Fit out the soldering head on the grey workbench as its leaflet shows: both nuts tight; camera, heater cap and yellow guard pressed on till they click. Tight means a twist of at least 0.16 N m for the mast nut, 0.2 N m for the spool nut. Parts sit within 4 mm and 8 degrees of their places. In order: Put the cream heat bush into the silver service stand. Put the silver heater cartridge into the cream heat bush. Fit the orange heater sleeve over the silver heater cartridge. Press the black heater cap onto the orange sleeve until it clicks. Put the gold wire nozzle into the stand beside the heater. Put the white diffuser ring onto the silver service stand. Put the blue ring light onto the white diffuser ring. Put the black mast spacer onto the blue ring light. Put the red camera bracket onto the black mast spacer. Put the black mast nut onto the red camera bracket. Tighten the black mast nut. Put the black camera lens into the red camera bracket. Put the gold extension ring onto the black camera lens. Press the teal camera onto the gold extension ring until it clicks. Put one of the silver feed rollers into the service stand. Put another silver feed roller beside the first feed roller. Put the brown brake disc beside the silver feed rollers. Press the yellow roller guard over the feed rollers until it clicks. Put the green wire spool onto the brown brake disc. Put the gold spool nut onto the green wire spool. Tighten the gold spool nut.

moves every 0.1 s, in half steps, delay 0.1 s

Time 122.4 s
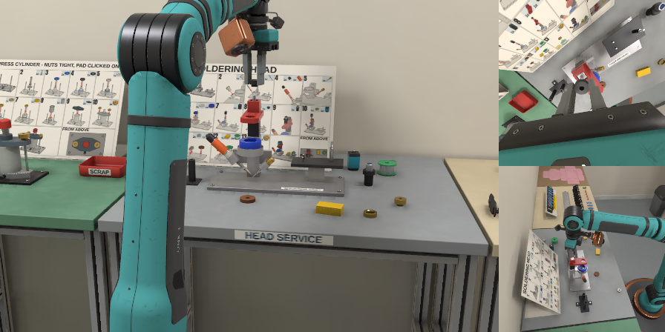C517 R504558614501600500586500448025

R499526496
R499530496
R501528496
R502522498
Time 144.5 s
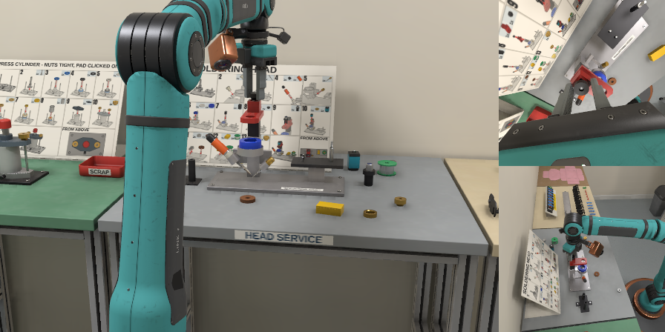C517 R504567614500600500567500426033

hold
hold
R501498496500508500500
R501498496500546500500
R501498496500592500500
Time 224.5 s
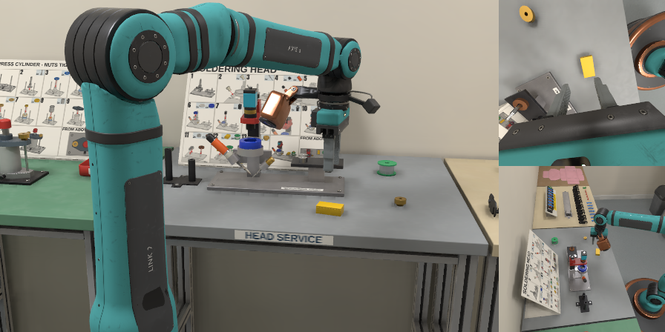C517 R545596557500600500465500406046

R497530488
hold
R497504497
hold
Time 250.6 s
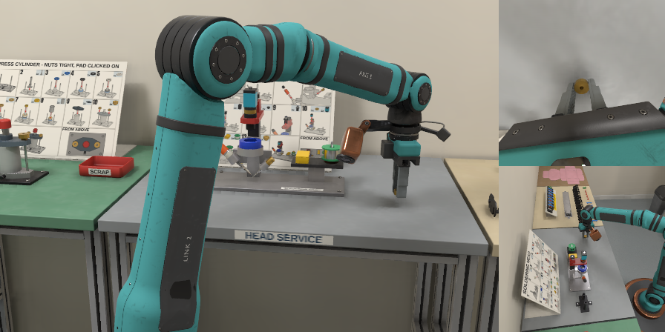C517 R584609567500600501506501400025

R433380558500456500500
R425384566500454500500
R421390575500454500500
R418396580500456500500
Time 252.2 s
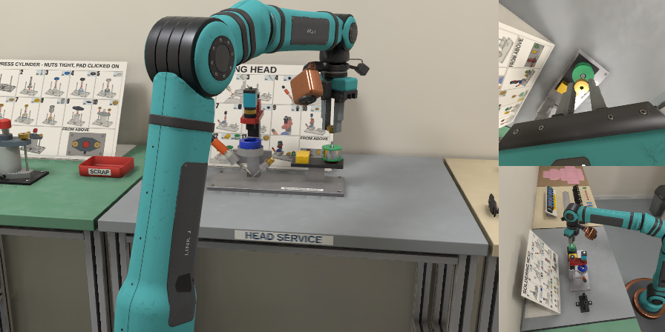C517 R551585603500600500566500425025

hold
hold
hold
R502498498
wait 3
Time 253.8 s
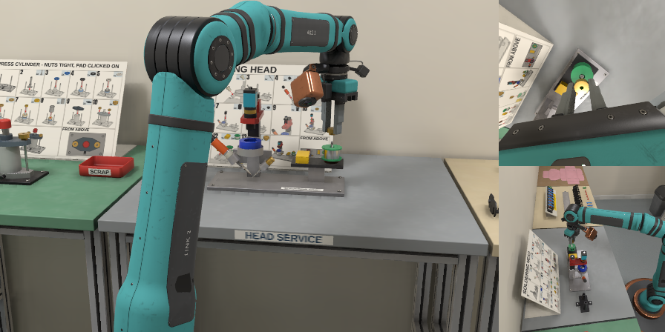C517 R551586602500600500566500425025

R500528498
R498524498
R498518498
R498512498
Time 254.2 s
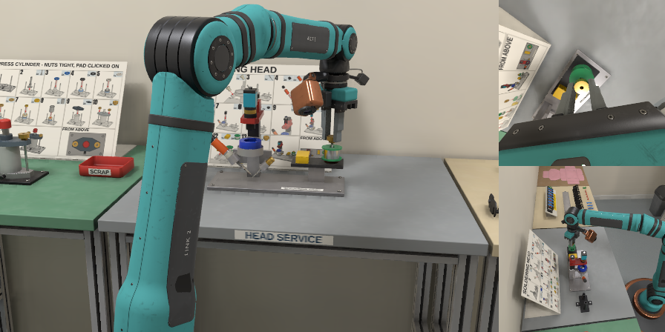C517 R551591602500600500566500425025

hold
hold
hold
R498500498500546500500
R498500498500590500500
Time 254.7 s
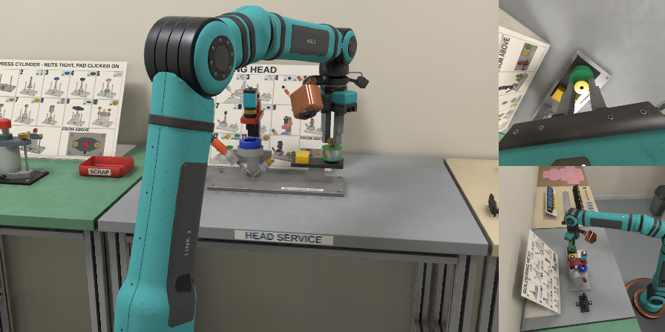C517 R551593602500600500566500425025

R498500498500630500500
R498500498500646500500
R498500498500652500500
R498500498500654500500
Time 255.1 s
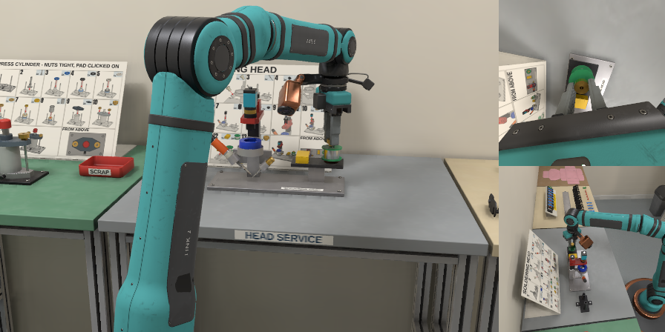C517 R551593603501600500508500400025

R500502498500654500500
R500502498500654500500
R500502498500654500500
R500502498500654500500
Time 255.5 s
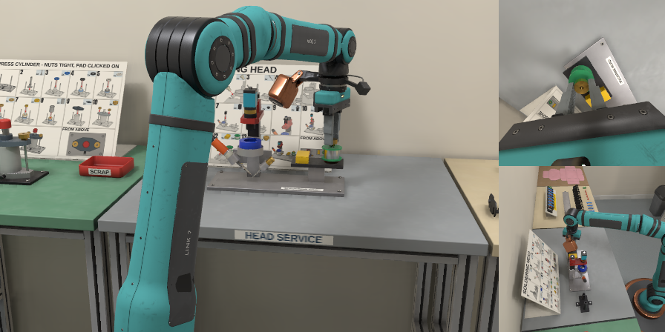C517 R551593603500600499440500420025

R500502498500652500500
R499502496500652500500
R499502496500652500500
R499502496500654500500
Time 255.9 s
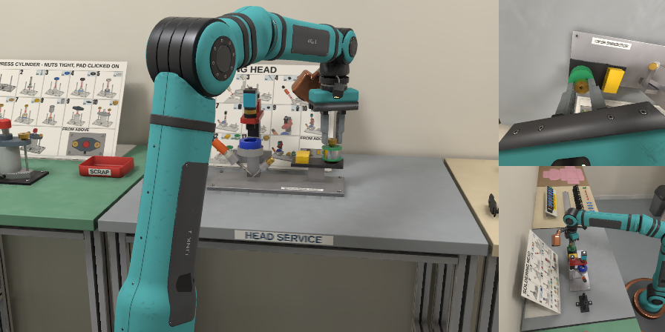C517 R551593603500600499400500498025

R499502496500654500500
R499502496500654500500
R497502497500654498500
R497502497500654498500
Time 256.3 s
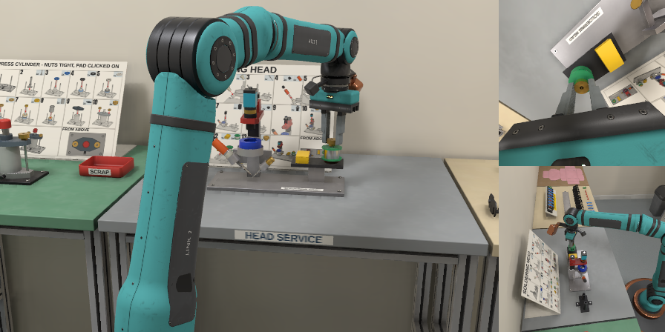C517 R551593603499600500430499572025

R497502497498654500500
R497502497498654500500
R497502497498654500500
R497502497498654500500
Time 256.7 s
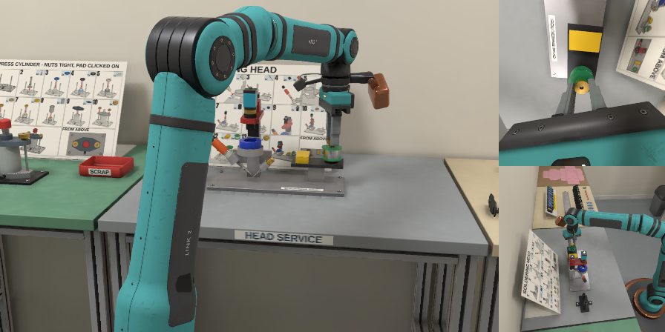C517 R551593603500600501505499600025

R497502497500652500500
R495502497500652500500
R495502497500652500500
R495502497500654502500
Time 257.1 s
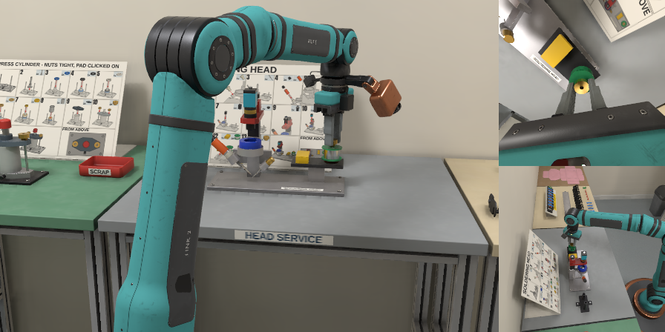C517 R551593602500600501576499565025

R495502497500654502500
R496502499500646502500
R496502499498608502500
R498502498498564502500
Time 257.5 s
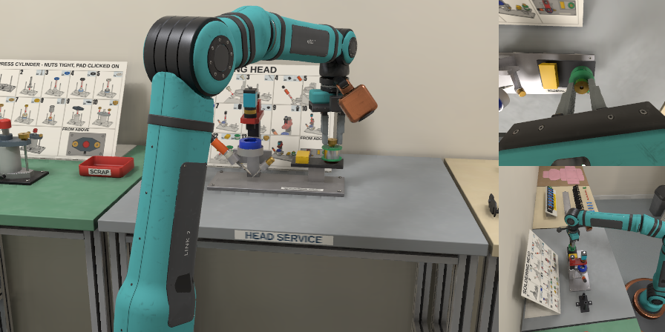C517 R551593602501600501600499500025

hold
hold
hold
hold
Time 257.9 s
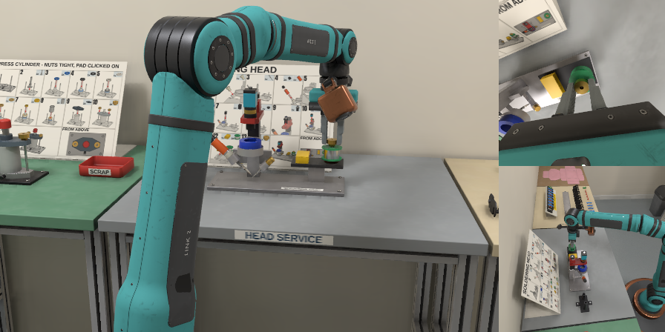C517 R551593602500600500596500473024

R498502498500500500510
R498502498500500500508
hold
hold
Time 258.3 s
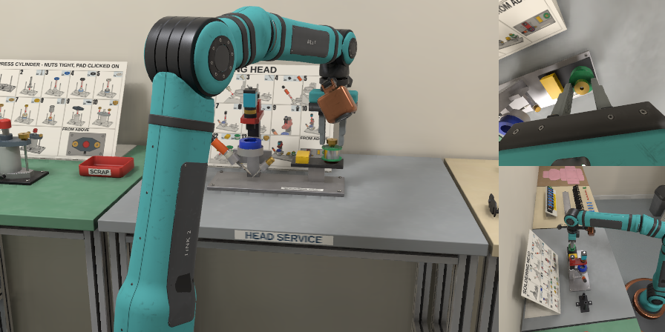C517 R551593602500600500596500473033

R500496498500494500500
R500496498500456500500
R500496498500412500500
R500498498500374500500
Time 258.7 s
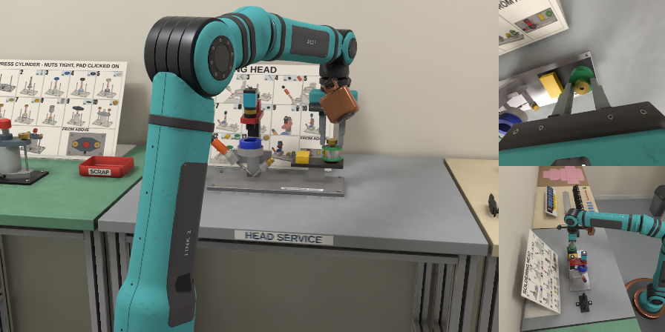C517 R551593602500600500599500489032

R500498498500356500500
R500498500500350500500
R500498500500350500500
R498498500500350500500
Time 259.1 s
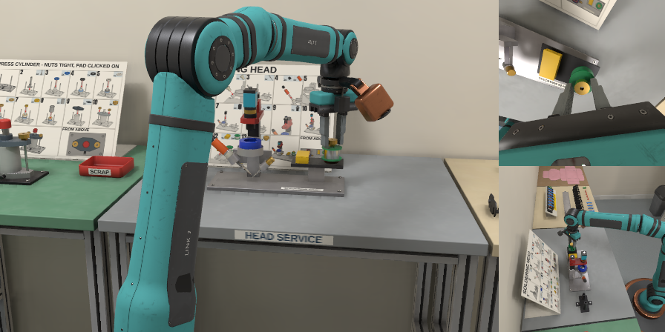C517 R551593602500600500584500554032

R498498498500350500500
R498496498502348500500
R500496498502348500500
R500496498502348500500
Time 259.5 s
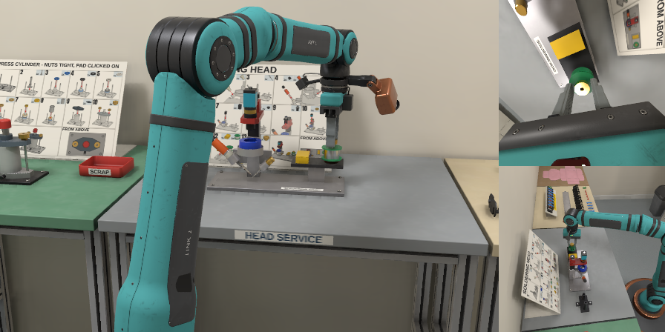C517 R551593603499600500509500600032

R500498498500350500500
R498498498500350500500
R498498498500350500500
R498498498502350500500
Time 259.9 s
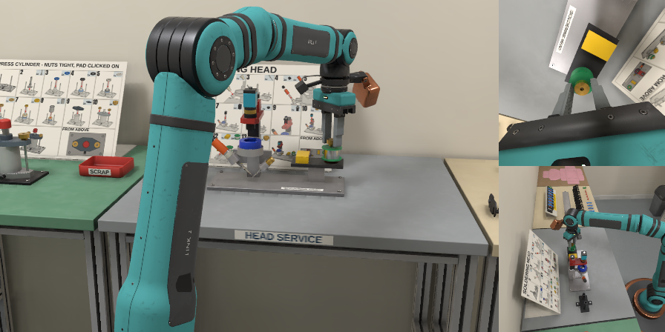C517 R551593603500600499442501582032

R498498498502348502500
R500498498500348502500
R500498498500348500500
R500498498500350500500
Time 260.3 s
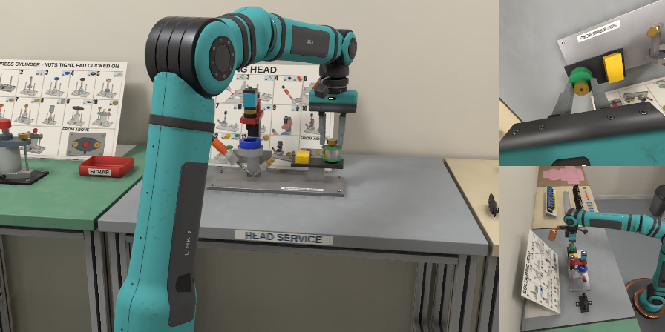C517 R551593603500600500401500514032

R498496498500350500500
R500496498500350500500
R500496498500350500500
R500498498498350500500
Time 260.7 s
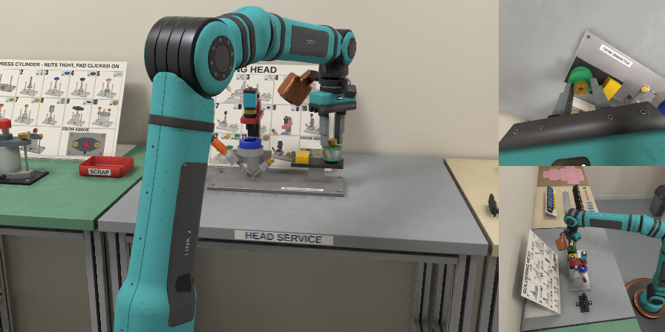C517 R551593603501600500421501438032

R500498498498350500500
R500498500498348500500
R500498500500356500500
R500498498500394500500
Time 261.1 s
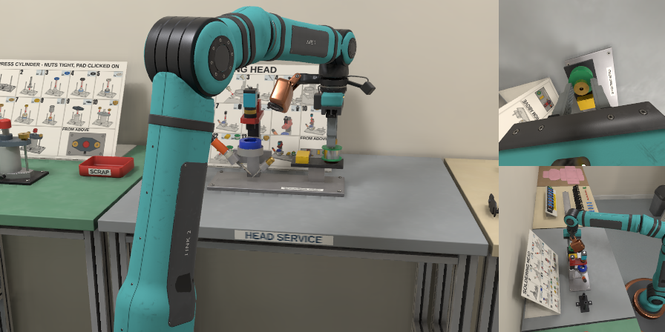C517 R551593603501600500490500400032

R498498498500438500500
hold
R498498498498492500467
hold
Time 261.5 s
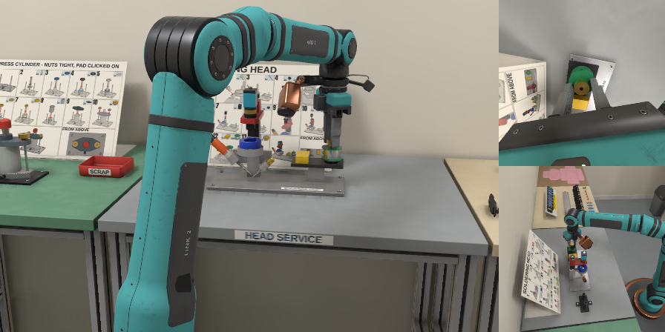C517 R551593603500600500527500404031

hold
hold
R500496498500508500500
R500498498500546500500
R500498498500590500500
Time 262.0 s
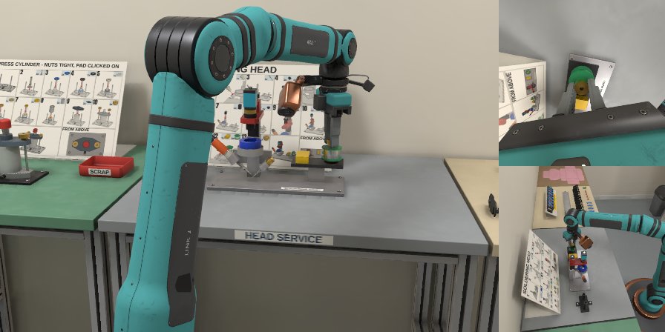C517 R551593603500600500526500403023

R500498498500626500500
R500498498500644500500
R500498498500648500500
R499498496500650500500
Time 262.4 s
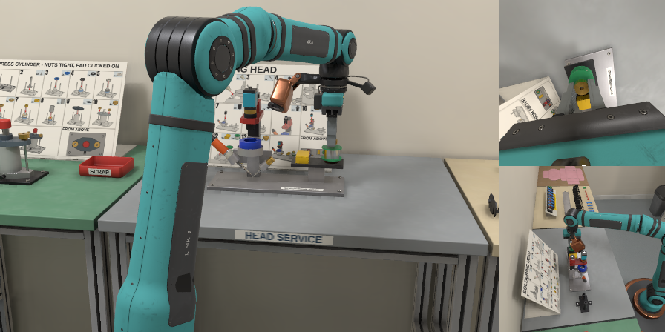C517 R551593603500600500463500407023

R499498496500650500500
R499498496500652500500
R499498496500652500500
R499498496500652500500
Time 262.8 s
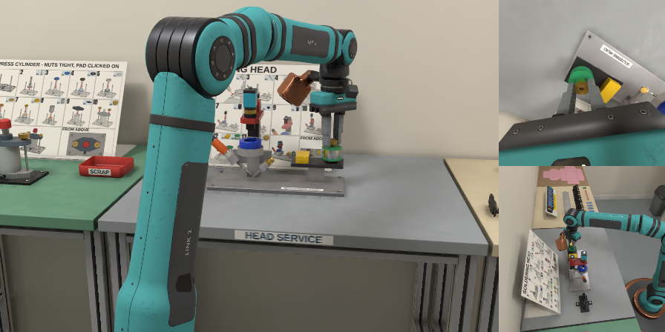C517 R551593603500600500407500462023

R497498497500652500500
R497498497500652500500
R497498495500650500500
R497498495500650500500
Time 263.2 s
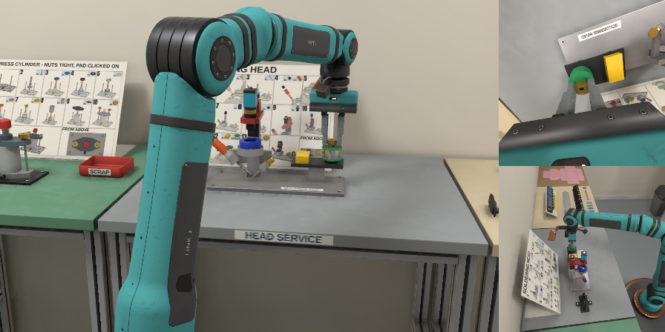C517 R551593603500600500409500541023

R497498495500650500500
R497498497500652500500
R495498497498652500500
R495498497498652500500
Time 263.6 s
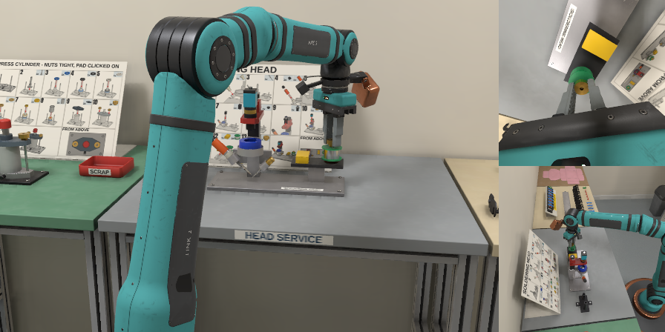C517 R551593603500600500458500591023

R495498497498650500500
R495498497500650500500
R495498497500650500500
R496498499500652502500
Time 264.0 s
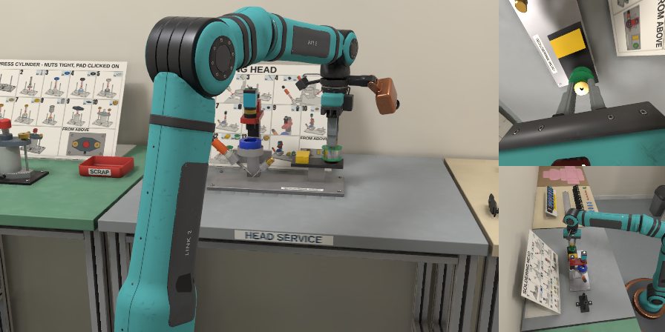C517 R551594603500600500536500593023

R496498499500652502500
R496498499500652502500
R496498499500650502500
R496498499500644502500
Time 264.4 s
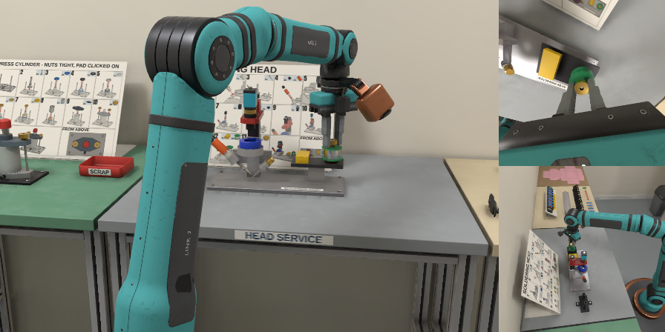C517 R551594602500600500596500528023

R498498500500606500500
R498498500500562500500
hold
hold
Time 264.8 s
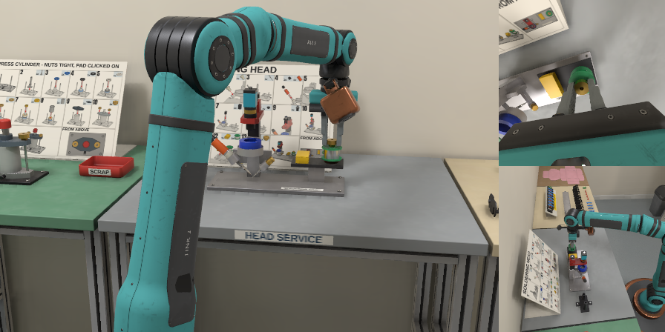C517 R551594602500600500596500473023

hold
hold
R498498500500500500510
hold
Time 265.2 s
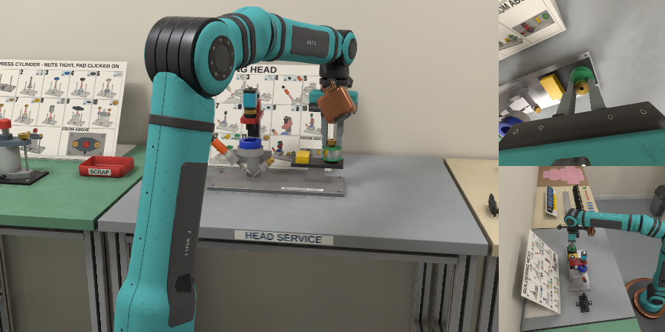C517 R551594602500600500596500471024

hold
hold
R499496496500492500500
R500496498500452500500
R500498498500408500500
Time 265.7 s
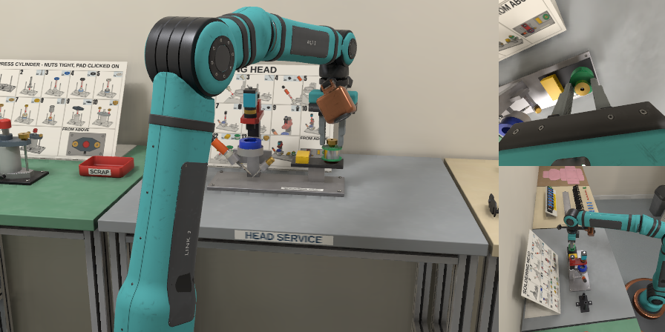C517 R551594603500600500596500472033

R498498498500370500500
R498498498500352500500
R498498498500346500500
R498498498500344500500
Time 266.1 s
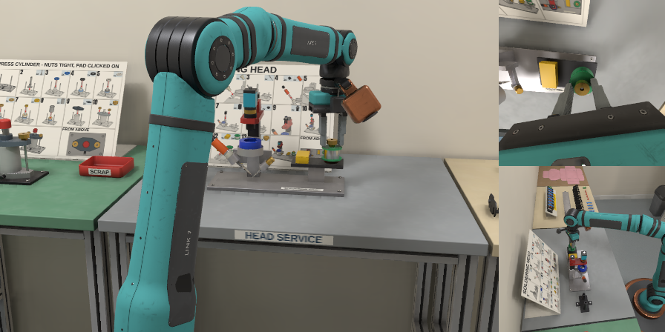C517 R551594603500600500596500527033

R500498498500344500500
R500498498500344500500
R500496498502344500500
R498498498502344500500
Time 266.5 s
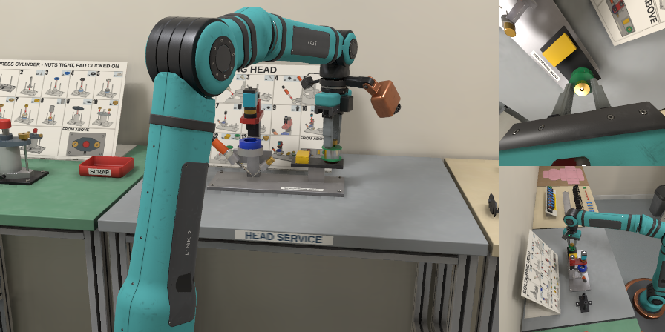C517 R551594603500600500545501590033

R498496498502344500500
R497498497500344500500
R500498498500344500500
R500498498500344500500
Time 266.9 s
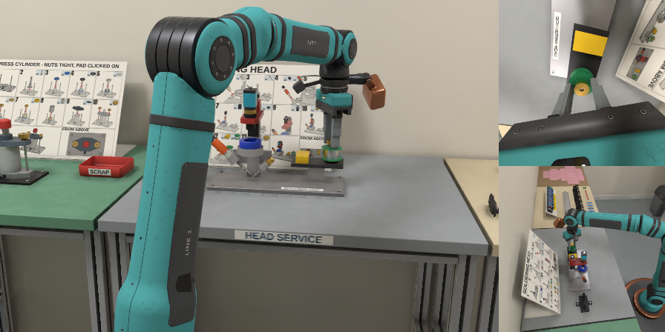C517 R551594603500600499454500589033

R500498498500344502500
R500496498500344502500
R500496498500344502500
R500498498500344500500
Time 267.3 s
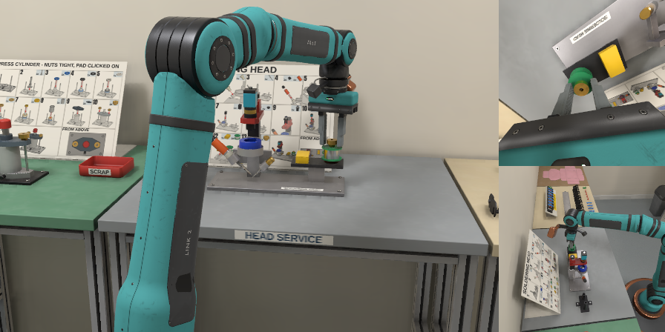C517 R551594603500600499403500525033

R500498498500344500500
R500498498500344500500
R500498498500344500500
R500498498500344502500
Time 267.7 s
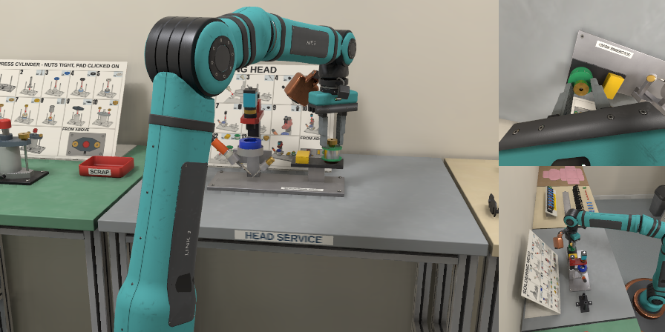C517 R551594603501600500417500445033

R500498498500344500500
R500496498500344500500
R500496500500344500500
R498496498498352500500
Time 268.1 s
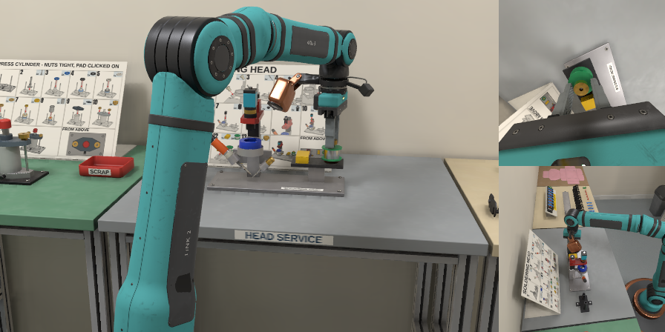C517 R551594602501600500475501403033

R498498500498390500500
hold
hold
R500498498500494500467
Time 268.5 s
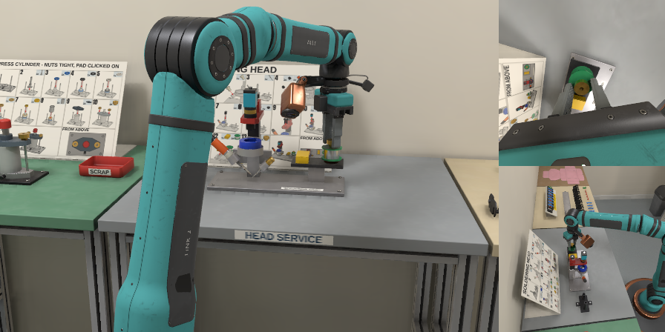C517 R551594603500600500541500409033

hold
hold
hold
R500498498500508500500
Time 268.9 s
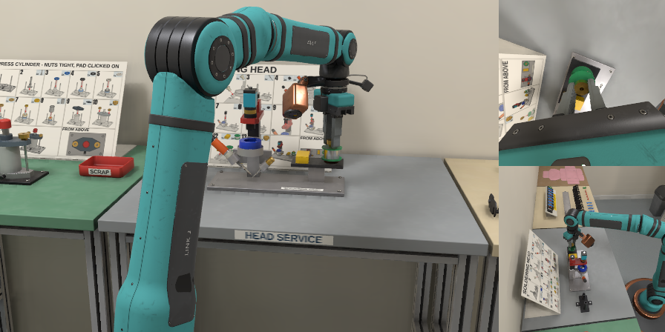C517 R551594603500600500542500409023

R500498498500546500500
R500498498500592500500
R500498498500630500500
R500498498500648500500
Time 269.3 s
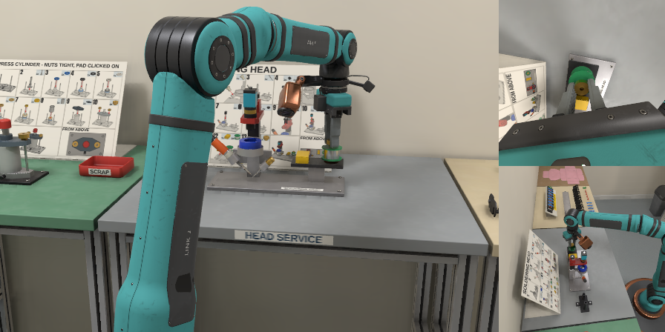C517 R551594603500600500517500401023

R500498498500652500500
R500498498500654500500
R499498496500656500500
R499498496500656500500
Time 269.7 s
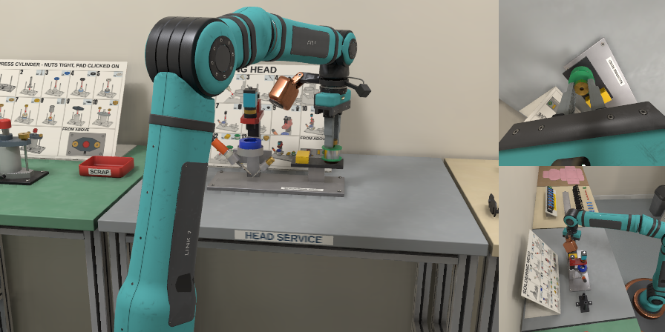C517 R551594603500600500440500420023

R499498496500656500500
R497498497500656500500
R497498497500656500500
R497498497500656500500
